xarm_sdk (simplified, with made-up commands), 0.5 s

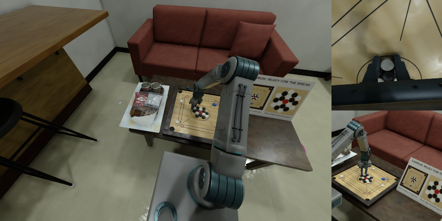R 602 76 511, 0 0 -100, 87 -50 0, 27. Base. Camera -6 167 1265, 56 13 -82, 23 -97 0
arm.set_servo_cartesian([601.8, 75.9, 510.7, -179.8, 0.1, 60.3])
arm.set_gripper_position(209)
base.move(0.0, 0.0, 0.0)

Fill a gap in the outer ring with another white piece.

arm.set_servo_cartesian([604.2, 81.0, 515.8, -179.8, 0.1, 60.3])
arm.set_gripper_position(294)
base.move(0.1, 0.0, 0.0)
